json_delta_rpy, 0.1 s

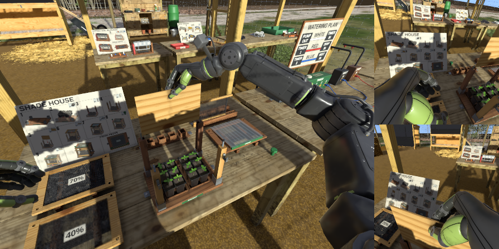R 583 -198 368, 5 62 -78, 99 9 14, 0, tips 16 38 124, 21 53 126, 5 51 125, -13 50 121, -28 48 109. L 419 166 310, 2 -69 -72, -100 -2 -1, 42, tips 15 -18 124, 21 -75 126, 3 -76 125, -13 -76 122, -28 -78 110. Base. Head -25 37. Camera 102 -37 624, 72 -33 -61, -42 -91 0

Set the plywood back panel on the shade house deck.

{"right": {"position": {"x": 0.2, "y": 0.4, "z": -3.1}}}
